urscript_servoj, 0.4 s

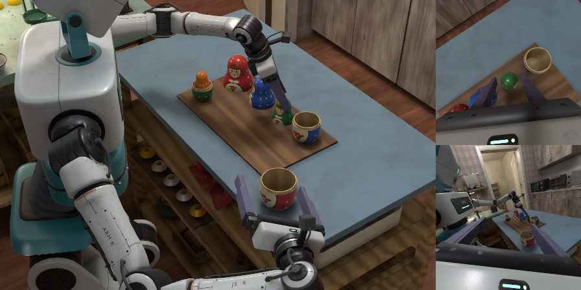R joints 29 55 3 72 -41 107 -48, 428 -339 280, 2 100 -7, 92 -5 -39, 128. L joints 65 38 -61 93 -125 86 43, 600 207 85, 40 -3 -92, -7 -100 0, 66. Torso joints 290. Camera 185 -1261 1214, 11 75 -65, 98 -17 -3
servoj([0.5042, 0.9646, 0.0493, 1.2545, -0.7112, 1.8597, -0.8292]) # right
rq_move(0) # right
servoj([1.1426, 0.6648, -1.0652, 1.6255, -2.1831, 1.5035, 0.7445]) # left
rq_move(124) # left
set_torso([0.290])

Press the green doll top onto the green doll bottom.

servoj([1.0989, 0.6678, -1.0832, 1.6158, -2.2123, 1.4504, 0.7415]) # left
rq_move(188) # left
